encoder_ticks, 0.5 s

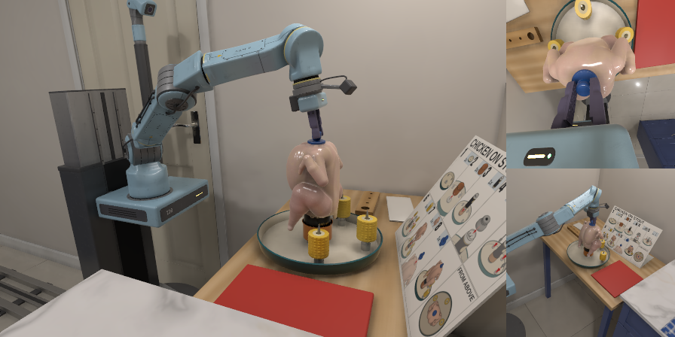R joints 34 59 73 48 157 -107 46, 725 -128 287, 19 1 -98, 1 -100 -1, 20. Torso joints 470. Base. Camera 899 -835 401, -42 87 -26, 91 42 -5
2434,2716,2878,2596,3830,826,2573,20,470,0,0,2048

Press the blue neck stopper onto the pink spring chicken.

2449,2739,2921,2622,3789,826,2595,0,469,0,0,2048
